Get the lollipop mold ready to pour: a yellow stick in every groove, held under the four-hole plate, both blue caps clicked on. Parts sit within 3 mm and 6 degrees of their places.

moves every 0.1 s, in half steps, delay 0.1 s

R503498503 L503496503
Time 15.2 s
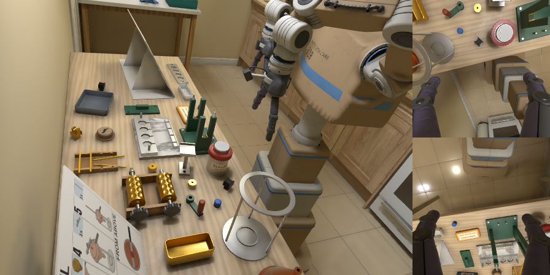C537 R569606500500600500510500401126t500426646i500574647e567519552 L557599414500600500490500599126t500575646i500426647e600516383

B501501496
B504503487
B509506474
B513508461
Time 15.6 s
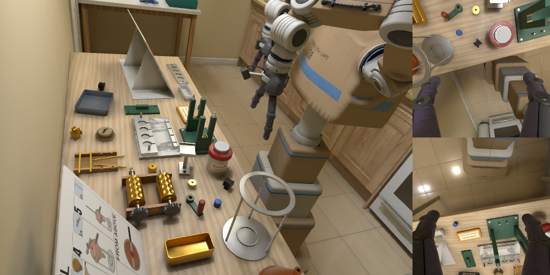C537 R568606501500600500506500400126t500426646i500574647e567519553 L553599416500600500494500600126t500575646i500426647e594516384

B517510450
B521513439
B524514431
B526515424
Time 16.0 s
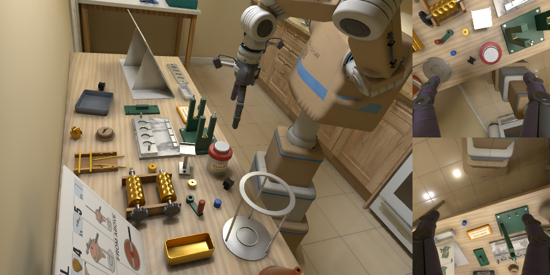C537 R562606506500600500493500400126t500426646i500574647e569519557 L535599424501600500507500600126t500575646i500426647e576516386

B527516420
B527516420
B527516420
B526515424
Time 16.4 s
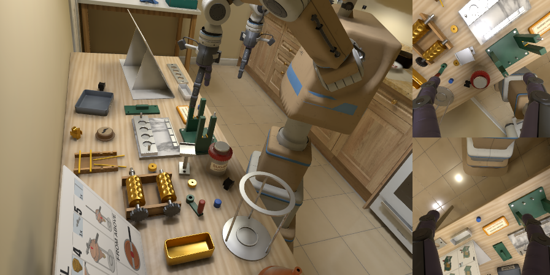C537 R555606516500600500470500404126t500426646i500574647e573519564 L511599442501600500530500595126t500575646i500426647e543515396

B525515429
B521513438
B517511448
B514509459
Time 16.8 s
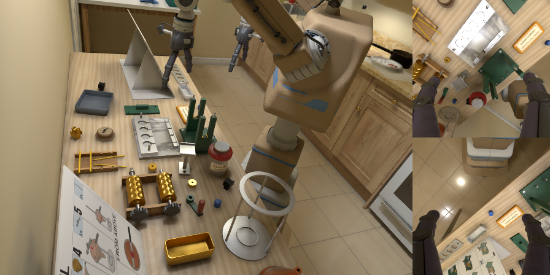C537 R552606526500600500453500412126t500426646i500574647e579519570 L493600462501600500547500588126t500575646i500426647e515515410

B510506471
L503498500 B505503486
hold
hold
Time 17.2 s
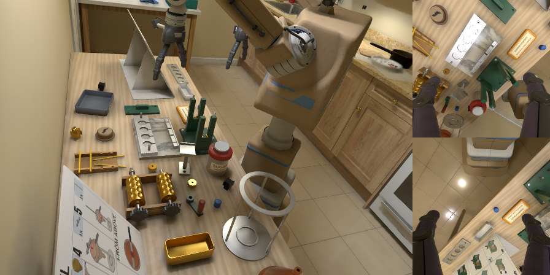C537 R551606530500600500446500416126t500426646i500574647e581519572 L488599470501600500554500584126t500575646i500426647e503515419

hold
hold
hold
hold
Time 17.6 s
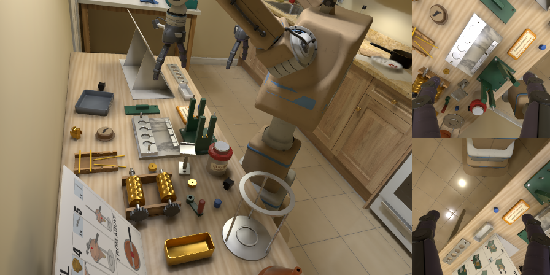C537 R551606529500600500447500415126t500426646i500574647e581519571 L488599469501600500554500584126t500575646i500426647e503516419

hold
L503524500500482500500t500498500i500502500
L500552497503462500500t500488500i500512500
L494580489503444500500t500488500i500512500
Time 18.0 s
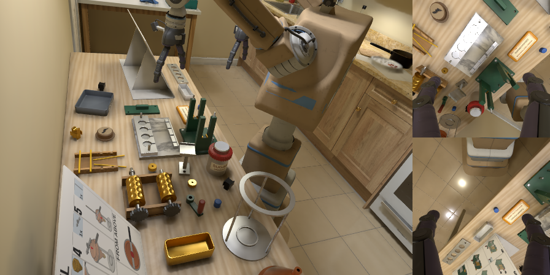C537 R551606529500600500447500415126t500426646i500574647e581519571 L488603469501600500547500589126t500573646i500427647e503517419

L486594480503432500500t500489500i500511500
L475594471504428501500t500493500i500511500
L465590461504426501500t500494500i500511500e475576465
L454576449504426501500t500495500i500511500
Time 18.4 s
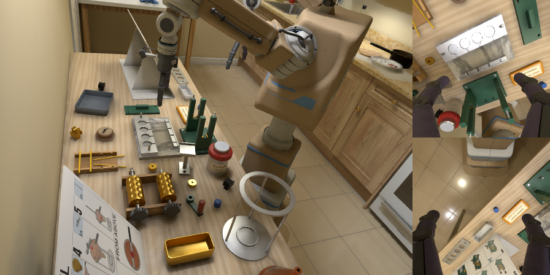C537 R551606529500600500447500415126t500426646i500574647e581519571 L483624464501600503494497600097t500558647i500445647e495533414

L446566440504426501500t500495500i500511500
L439552433505426504500t500493500i500511500
L434540430503426505500t500492500i500511500e502550454
L431528427503426505500t500492500i500511500
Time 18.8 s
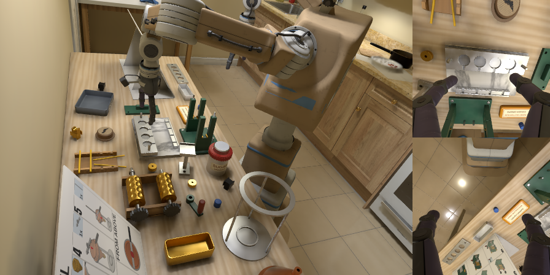C537 R551606529500600500447500415126t500426646i500574647e581519572 L470636450498600505444495583076t500550646i500458647e495544404

L430520426502426504500t500492500i500512500
L427512423502426504500t500492500i500512500
L428506424500428506500t500492500i500512500
L428504424500426506500t500489500i500513500
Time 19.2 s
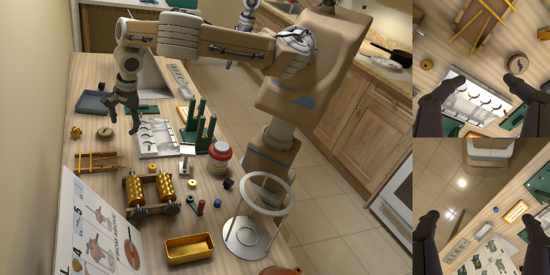C537 R551606529500600500447500415126t500426646i500574647e581519572 L454640435493600504410492544053t500540646i500471647e496549399

L428506424500426506500t500488500i500513500
L433524431500426506500t500488500i500511500
L442546442498428506500t500487499i500506499
L461558463498438506500t500487499i500504499
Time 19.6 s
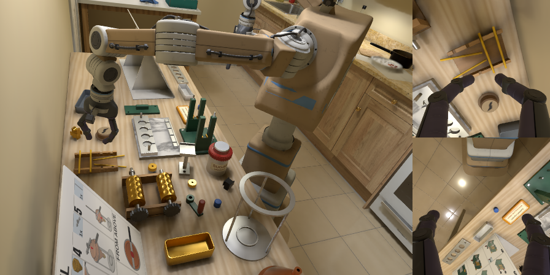C537 R551606529500600500447500415126t500426646i500574647e581519572 L440646420490600499401490492026t500526646i500484647e494555403

L482556484499454504500t500497499i500506498
L497534497499474504500t500492497i500517494
L502510501t500498499i500503499
Lt500488497i500512495
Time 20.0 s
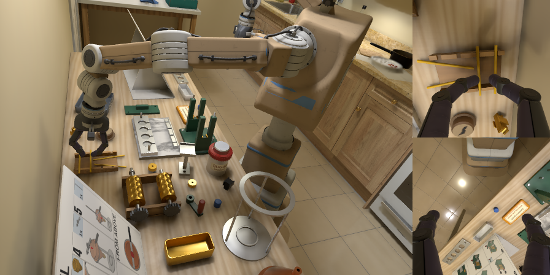C537 R551606529500600500447500415126t500426646i500574647e581519572 L437655418489599496405488471005t500517644i500495643e493560407

L504496501t500500502i500491503
L506500502t500500502
L506518502i500490504
L507534504t500497501i500501502
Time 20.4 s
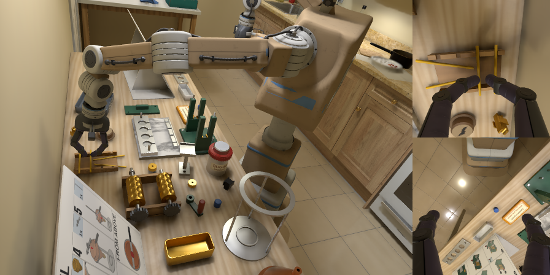C537 R551606529500600500447500415126t500426646i500574647e581519572 L437656418488599496405488471011t500515646i500487646e493561407

L506532505t500495500i500503501
L505516504t500495500i500505500
Lt500495500i500506500
Lt500495500i500506500
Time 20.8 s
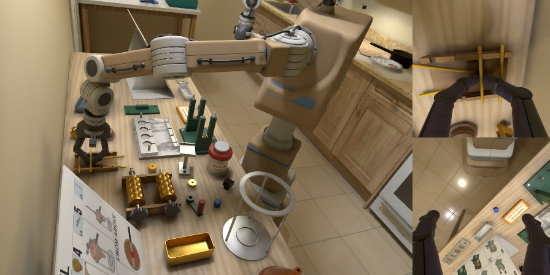C537 R551606529500600500447500415126t500426646i500574647e581519572 L437661418488599496405488471004t500510646i500490647e492564409

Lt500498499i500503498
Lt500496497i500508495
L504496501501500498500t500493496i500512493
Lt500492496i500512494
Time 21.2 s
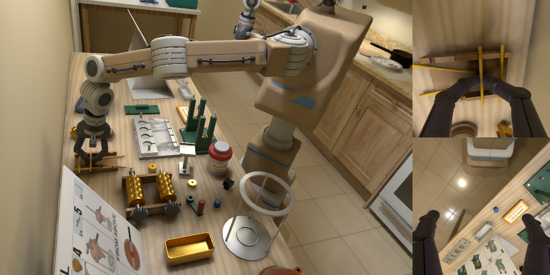C537 R551606529500600500447500415126t500426646i500574647e581519572 L437661418488599496405488471001t500509646i500492646e493565409

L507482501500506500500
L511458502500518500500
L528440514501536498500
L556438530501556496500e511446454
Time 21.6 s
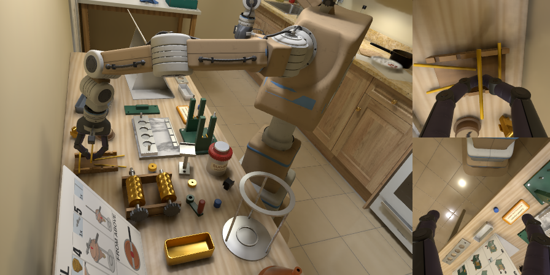C537 R551606529500600500447500415126t500426646i500574647e581519572 L439655419489599498402489484000t500507645i500495645e493560405

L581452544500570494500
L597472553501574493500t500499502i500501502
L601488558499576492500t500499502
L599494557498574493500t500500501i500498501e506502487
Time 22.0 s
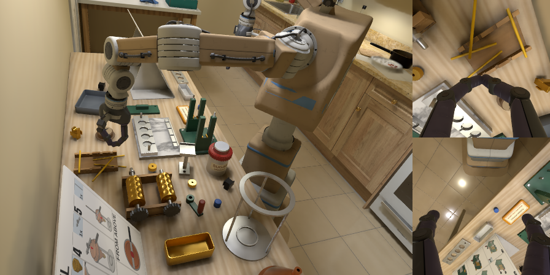C537 R551606529500600500447500415126t500426646i500574647e581519572 L454649428492600503404491527000t500507646i500495646e497553396

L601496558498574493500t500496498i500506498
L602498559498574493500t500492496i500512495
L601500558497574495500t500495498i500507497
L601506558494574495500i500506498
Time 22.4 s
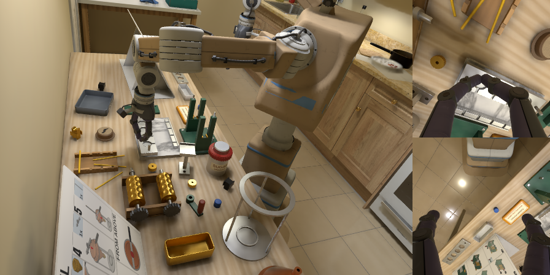C537 R551606529500600500447500415126t500426646i500574647e581519572 L476649441497600503435496576000t500507646i500495647e497553396

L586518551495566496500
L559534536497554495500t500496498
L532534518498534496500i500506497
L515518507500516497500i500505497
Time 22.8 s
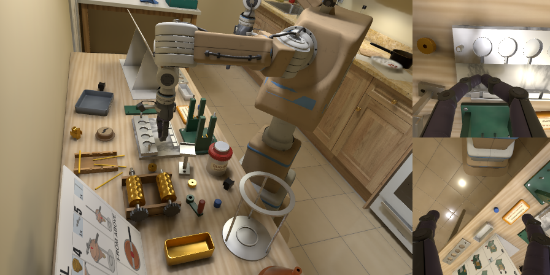C537 R551606529500600500447500415126t500426646i500574647e581519572 L489654448501600500468500595000t500507646i500494647e494555404

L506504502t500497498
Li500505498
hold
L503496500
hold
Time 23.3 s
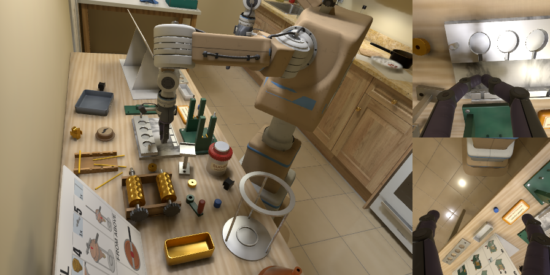C537 R551606529500600500447500415126t500426646i500574647e581519572 L489655449501600501470500595000t500507646i500494647e494556404

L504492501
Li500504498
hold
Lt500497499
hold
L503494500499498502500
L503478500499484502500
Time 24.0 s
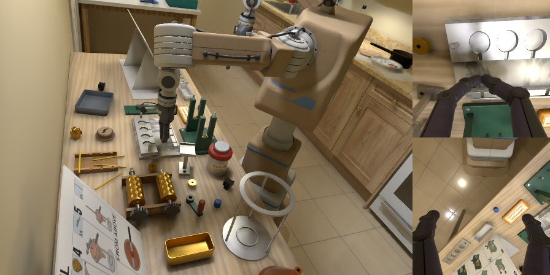C537 R551606529500600500447500415126t500426646i500574647e581519572 L490655449501600501470500595000t500508646i500494646e494555404

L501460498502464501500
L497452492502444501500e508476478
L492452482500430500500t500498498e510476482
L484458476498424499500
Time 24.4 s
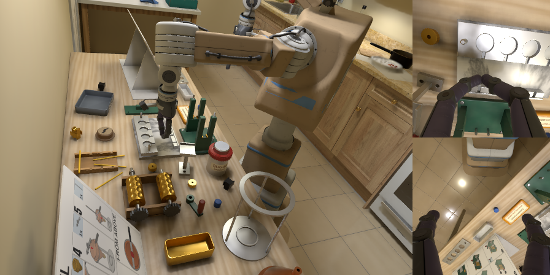C537 R551606529500600500447500415126t500426646i500574647e581519572 L489648448500600501444499583000t500508646i500494646e495551400

L481464470500422500500
L478474465500422500500
L475480462500422500500
L473486461500422500500
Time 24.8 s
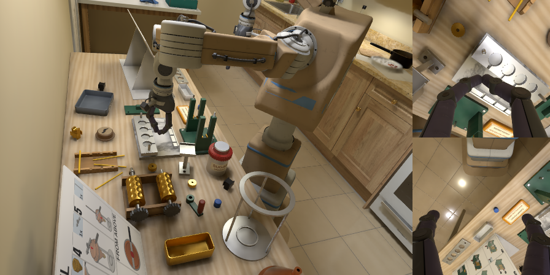C537 R551606529500600500447500415126t500426646i500574647e581519572 L485642442500600501411499547000t500508645i500495646e498550394

L472490459500422500500
L473492458498422499500
L473496458497422500500i500503499
L472496459499422502500e509500484
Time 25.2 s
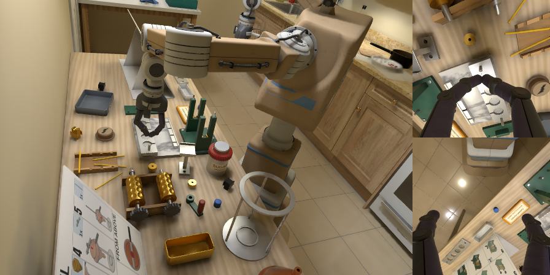C537 R551606529500600500447500415126t500426646i500574647e581519572 L478640432500600501401500486000t500508645i500495646e502552388

L472496459499422502500e508498488
L472496459500422500500
L473498458500422500500
L473496458499422502500
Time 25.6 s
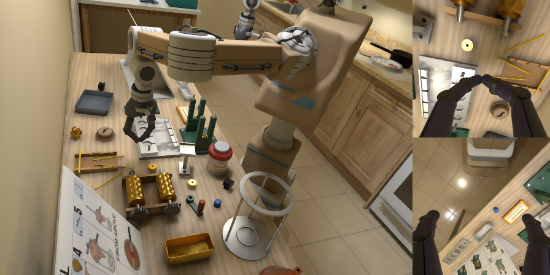C537 R551606529500600500447500415126t500426646i500574647e581519572 L472640425500600501419500441000t500508645i500495646e503552386

L472496459499422502500
L473496461500424500500
L473496458500422500500
L473496461499424502500
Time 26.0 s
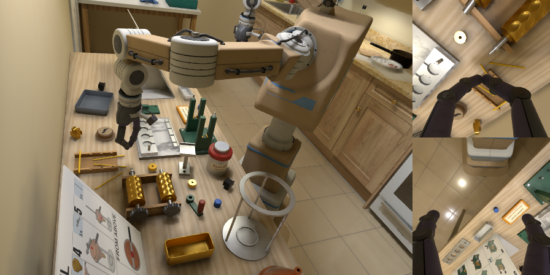C537 R551606529500600500447500415126t500426646i500574647e581519572 L465640416500600500463500407000t500508645i500495646e504554384

L473496461499422502500
L473496461499424502500e494496510
L473498458500422500500
L472502459502422501500
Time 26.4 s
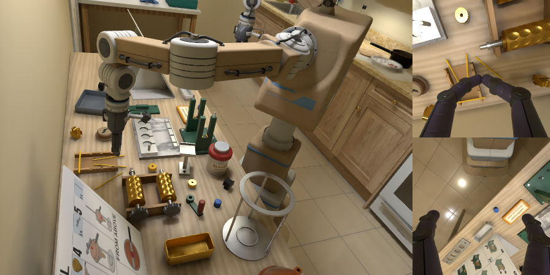C537 R551606529500600500447500415126t500426646i500574647e581519572 L458640407500600500524500403000t500508645i500495646e504554385

L475510462499424502500
L479518469499424502500
L484526476499430502500
L493518486500454503500
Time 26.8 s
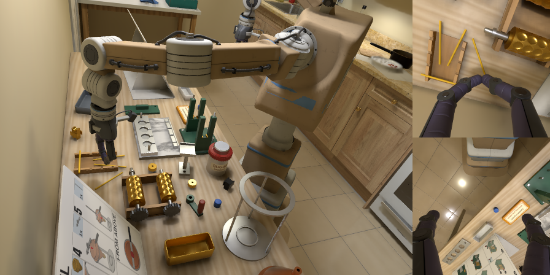C537 R551606529500600500447500415126t500426646i500574647e581519572 L453644399500600500571500430000t500508645i500495646e502556387

hold
L504498501
L504496501500500500500
hold
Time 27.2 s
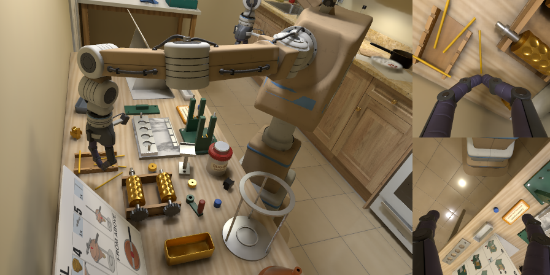C537 R551606529500600500447500415126t500426646i500574647e581519572 L452646398499600500581501441000t500508645i500495646e502557387

hold
hold
hold
L506496502
hold
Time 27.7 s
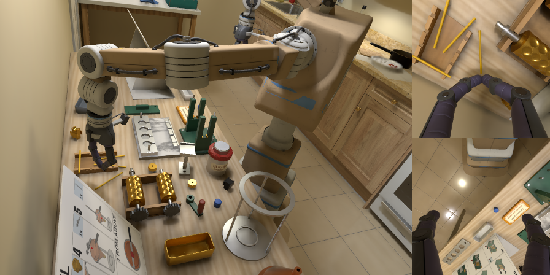C537 R551606529500600500447500415126t500426646i500574647e581519572 L452646398500600500581500441000t500508645i500495646e502557387

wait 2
Lt500500501i500501500
Lt500513505i500484505
Lt500537507i500458507
Lt500555502i500440502
Lt500550498i500453499
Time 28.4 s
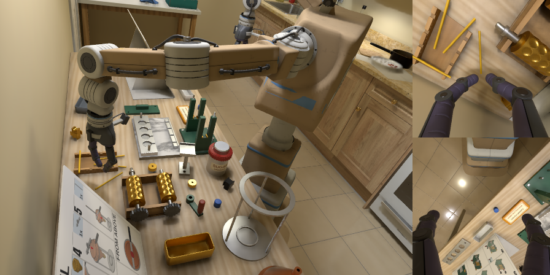C537 R551606529500600500447500415126t500426646i500574647e581519572 L452646398500600500581500441044t500531652i500471653e502557387

Lt500531494i500465493
Lt500516495
hold
hold
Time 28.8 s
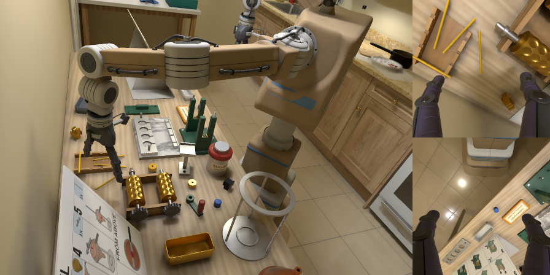C537 R551606529500600500447500415126t500426646i500574647e581519572 L452646398500600500581500441126t500573647i500428648e502557387

Lt500490500i500509499
Lt500487500i500512499
Lt500488499i500510499
Lt500492499i500510499
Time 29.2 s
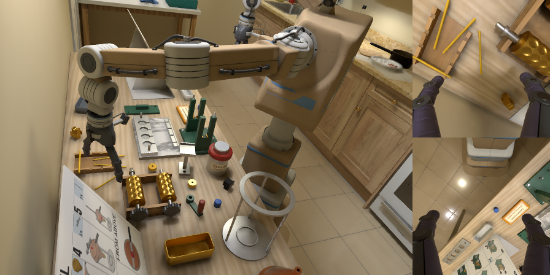C537 R551606529500600500447500415126t500426646i500574647e581519572 L452646398500600500581500441111t500564647i500436647e502557387

Lt500494500i500511500
Lt500494500i500512500
Lt500494500i500512500
Lt500493500i500512497
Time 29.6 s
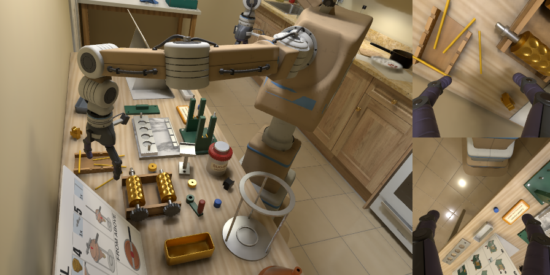C537 R551606529500600500447500415126t500426646i500574647e581519572 L452646398500600500581500441091t500556646i500448647e502557387

Lt500493500i500512492
Lt500492500i500513486
Lt500492498i500512487
Lt500492494i500511491
